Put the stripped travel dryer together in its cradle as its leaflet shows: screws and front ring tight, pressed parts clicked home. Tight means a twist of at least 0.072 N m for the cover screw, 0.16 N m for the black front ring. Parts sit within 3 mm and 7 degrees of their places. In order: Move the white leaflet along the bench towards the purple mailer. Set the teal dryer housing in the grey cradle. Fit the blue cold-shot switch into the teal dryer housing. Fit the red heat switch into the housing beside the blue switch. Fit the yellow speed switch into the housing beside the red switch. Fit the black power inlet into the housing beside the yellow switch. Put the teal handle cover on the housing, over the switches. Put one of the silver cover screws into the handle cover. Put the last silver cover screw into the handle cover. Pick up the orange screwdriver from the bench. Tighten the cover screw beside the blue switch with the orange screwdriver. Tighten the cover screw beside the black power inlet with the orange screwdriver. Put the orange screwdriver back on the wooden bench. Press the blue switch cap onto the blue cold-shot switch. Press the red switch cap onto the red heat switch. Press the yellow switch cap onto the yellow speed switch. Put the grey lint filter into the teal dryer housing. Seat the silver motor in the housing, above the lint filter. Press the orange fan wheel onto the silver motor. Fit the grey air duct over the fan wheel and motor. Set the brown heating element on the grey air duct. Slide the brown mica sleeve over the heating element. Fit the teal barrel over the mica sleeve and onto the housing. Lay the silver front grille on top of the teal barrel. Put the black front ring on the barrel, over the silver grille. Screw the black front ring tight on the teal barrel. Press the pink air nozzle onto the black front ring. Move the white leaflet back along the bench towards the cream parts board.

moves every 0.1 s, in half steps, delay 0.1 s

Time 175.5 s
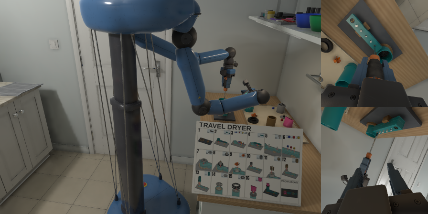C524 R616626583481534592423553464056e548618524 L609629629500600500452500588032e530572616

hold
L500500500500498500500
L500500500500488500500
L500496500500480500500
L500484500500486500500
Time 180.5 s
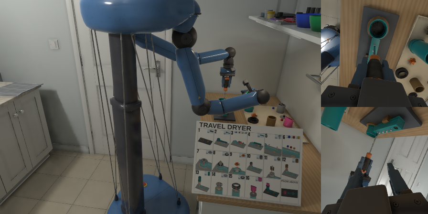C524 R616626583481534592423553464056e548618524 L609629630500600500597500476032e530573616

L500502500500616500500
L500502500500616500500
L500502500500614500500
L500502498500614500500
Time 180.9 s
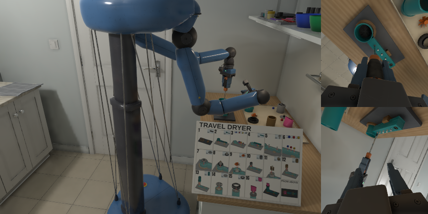C524 R616626583481534592423553464056e548618524 L609629629500600500532500405032e531571616

L500502498500616500500
L498502498500616500500
L498502500500616500500
L498502500500616500500
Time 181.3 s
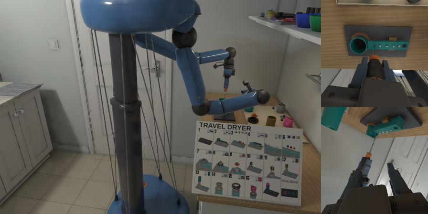C524 R616626583481534592423553464056e548618524 L609629629500600500447500415032e530572616

L498502500500616500500
L498502500502616500500
L498502500502614500500
L498502500500614500500
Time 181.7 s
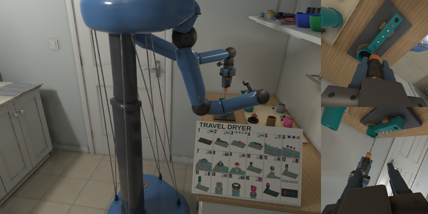C524 R616626583481534592423553464056e548618524 L609629629500600500403500477032e530572616

L498502500500616500500
L498502500500616500500
L498502500500614500500
L498502502500606500500
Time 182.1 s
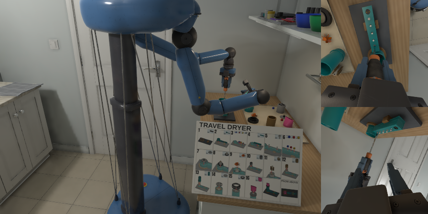C524 R616626583481534592423553464056e548618524 L609629629500600500420500561032e530573616

L500502500500566500500
L500502500500524500500
hold
hold
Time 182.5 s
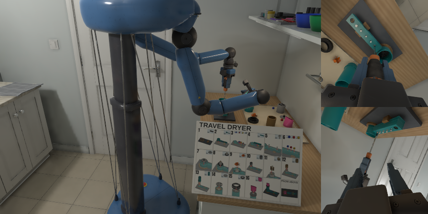C524 R616626583481534592423553464056e548618524 L609629629500600500451500587032e530573616

L500500500500488500500
L500498500500478500500
L500492500500484500500
L500486500500486500500
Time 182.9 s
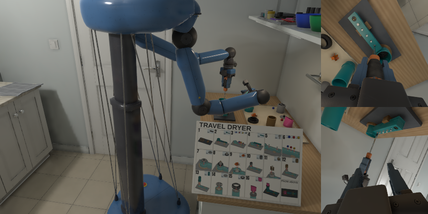C524 R616626583481534592423553464056e548618524 L609629629500600500444500583032e530573616

L500488500500450500500
L500494500500410500500
L500498498500392500500
L500498498500388500500
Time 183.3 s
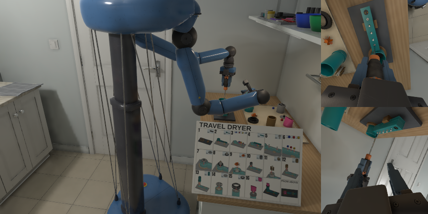C524 R616626583481534592423553464056e548618524 L609627629500600500412500547032e530572616

L500500500500388500500
L502500500500388500500
L502498500500388500500
L500498500500388500500
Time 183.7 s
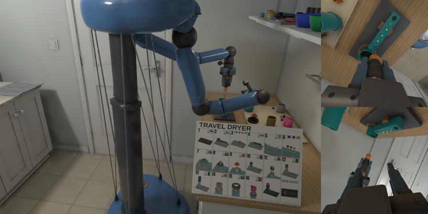C524 R616626583481534592423553464056e548618524 L609627629500600500407500464032e530572616

L500498502500386500500
L500498502500386500500
L500498502500388500500
L500498500500388500500
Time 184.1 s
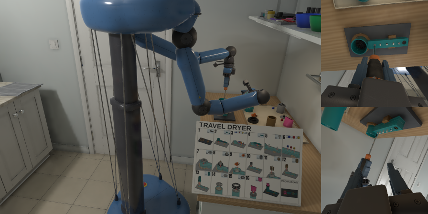C524 R616626583481534592423553464056e548618524 L609627629500600500478500402032e531572616

L500498500500386500500
L498500500500388500500
L498500502500388500500
L498498502500386500500
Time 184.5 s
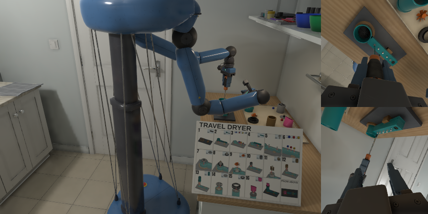C524 R616626583481534592423553464056e548618524 L609627629500600500560500420032e531571616

L498498500500386500500
L498500500500388500500
L498498500500388500500
L498498500500386498500
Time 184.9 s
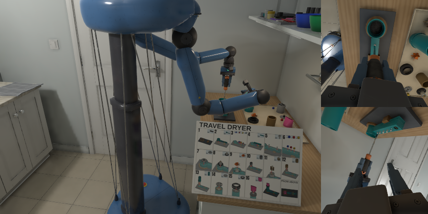C524 R616626583481534592423553464056e548618524 L609627630500600500599500483032e530572616

L498498500500386498500
L498500498500396500500
L498508498500436500500
L500514500500478500500
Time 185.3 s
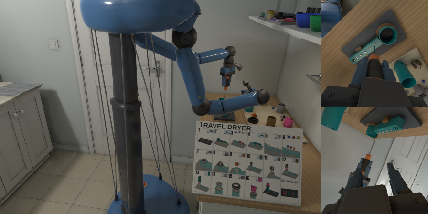C524 R616626583481534592423553464056e548618524 L609627629500600500581500558032e530573616

L500510500
hold
hold
L500502500500548500500
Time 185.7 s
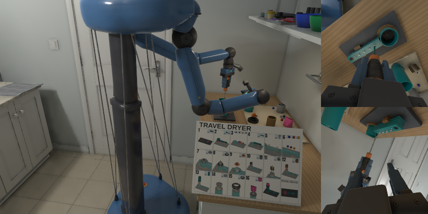C524 R616626583481534592423553464056e548618524 L609629629500600500579500562032e530573616

L500502500500598500500
L500502500500614500500
L500502500500616502500
L500502500500616502500
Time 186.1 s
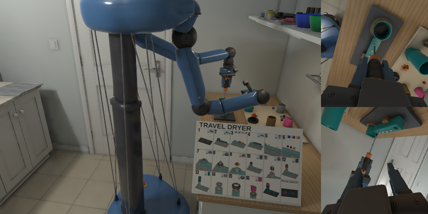C524 R616626583481534592423553464056e548618524 L609629629500600500599500486032e530572616

L500502500500616500500
L500502500500616500500
L500502500500616500500
L500502500500616502500
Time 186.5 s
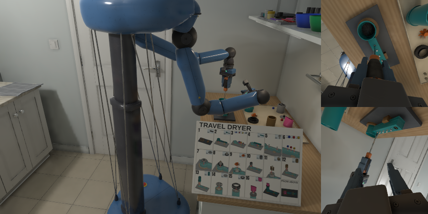C524 R616626583481534592423553464056e548618524 L609629629501600500552500414032e530572616

L500502498500614502500
L500502498500614500500
L498502498500616500500
L498502498500616500500
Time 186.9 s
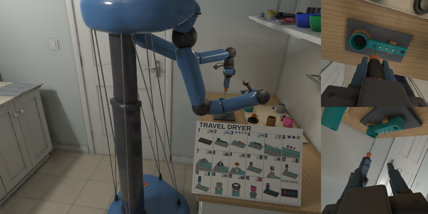C524 R616626583481534592423553464056e548618524 L609629629500600500477500403032e530572616

L498502498500616500500
L498502500500616500500
L498502500500614502500
L498502500500614502500
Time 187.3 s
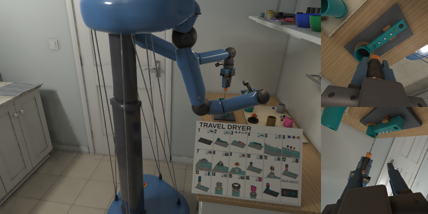C524 R616626583481534592423553464056e548618524 L609629629500600500406500466032e530572616

L498502500500616500500
L498502500500616500500
L498502500500616500500
L498502500500616500500
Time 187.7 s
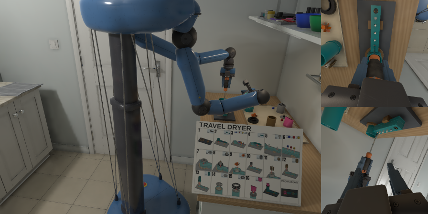C524 R616626583481534592423553464056e548618524 L609629629500600500414500552032e530572616

L498502500500606500500
L498502500500566500500
hold
hold
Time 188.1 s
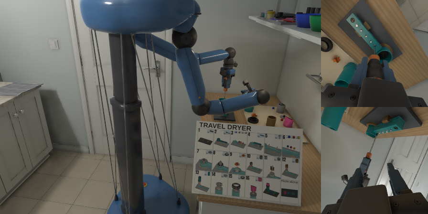C524 R616626583481534592423553464056e548618524 L609629629500600500451500587032e530573616

hold
L500500500500490500500
L500498500500480500500
L500492500500484500500
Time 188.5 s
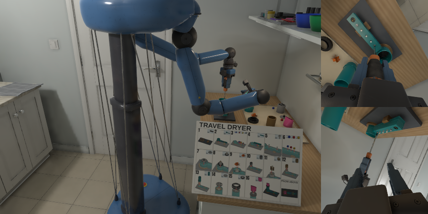C524 R616626583481534592423553464056e548618524 L609629629500600500447500585032e530573616

L500486500500486500500
L500488500500450500500
L500494500500410500500
L500498500500392500500
